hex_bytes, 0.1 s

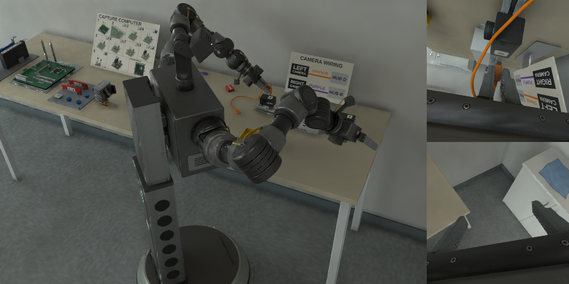R 411 955 1155, 71 69 17, 53 -35 -77, 110. L 203 1234 1905, 71 60 -38, 47 0 88, 12. Base. Camera 1366, -3 63 78, 100 4 0

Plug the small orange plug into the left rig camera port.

800800800800800800000800800800800800800FFF800800800
